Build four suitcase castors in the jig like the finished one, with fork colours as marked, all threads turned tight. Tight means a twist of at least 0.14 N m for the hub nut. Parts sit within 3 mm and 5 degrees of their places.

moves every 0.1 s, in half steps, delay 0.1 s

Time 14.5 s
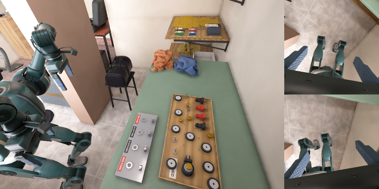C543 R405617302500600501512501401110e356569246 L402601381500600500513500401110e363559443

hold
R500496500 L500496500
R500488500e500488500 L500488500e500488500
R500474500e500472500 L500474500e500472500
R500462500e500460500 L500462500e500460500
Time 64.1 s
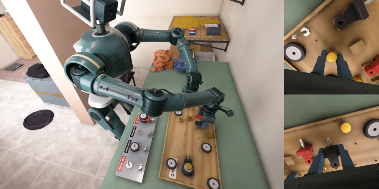C543 R574664354501600498474499403033e506592331 L566672399500600500546500411025e549585463

R406452467 L447436480500484500500
R397466465501500503500 L429438472502484501500
R392474465e428468418 L415452468502484501500e495456475
R392482465e424472425 L407464466502484501500e493466465
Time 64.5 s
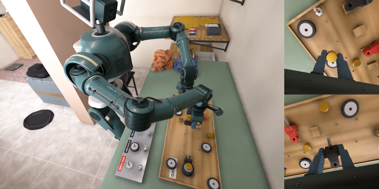C543 R553654347501600499474499403033e491581307 L552659393500600501557500418025e549575462

R390488464 L404472464500484500500e492474462
R390492464 L402480463500484500500
R391494462 L402484463500484500500
R391498462 L401488465499484502500
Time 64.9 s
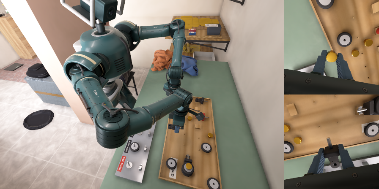C543 R533652340501600499474499403033e478578296 L534655387501600501565500424025e547571455

R392500465 L402492463499484502500
R392502465 L400496462500484500500
R393506463 L400498462500484500500
R393512463 L400502462500484500500
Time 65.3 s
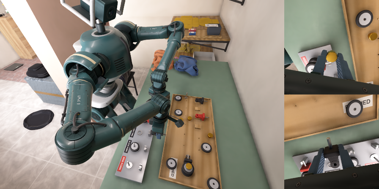C543 R511652332500600499474499403033e457578287 L514654379501600501573500432025e544570443

R396516466 L404506464499484502500
R417520473 L421512470499484502500
R444522482 L443514480500484500500
R472514492 L472510490500490500500
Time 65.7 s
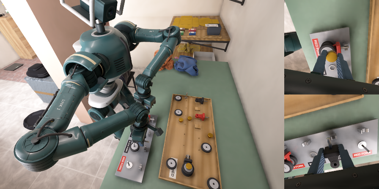C543 R491656326500600499474499403033e433581284 L496655372501600500581500441025e537572429

R490504497500498500500
R500500500 L500500500
hold
hold
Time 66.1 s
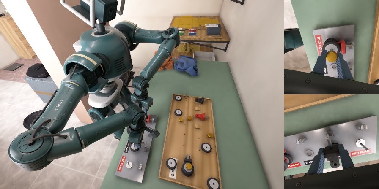C543 R489657325500600499475499403033e429582284 L494656371501600500582499443025e535573426

hold
R501510498 L502510501
R500520496 L501520503
R500524496 L499520502
R501522498500502500500 L500514500
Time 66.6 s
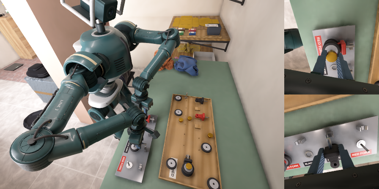C543 R489659325500600499475499403033e430582284 L494658371501600500582500443025e535574426

R500526500 L500508500
R502532501 L500506500500504500500
R500532500 L500504500500526500500e497498496
R500528500 L500504500500554500500
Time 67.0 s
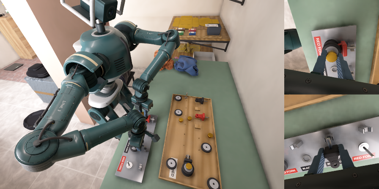C543 R490666325500600499474499403033e432584284 L494660371501600500581499441025e535575425

R500518500 L500502500500584500500
R500512500 L502502501500604500500
L502502501500614500500
L501502498500616500500
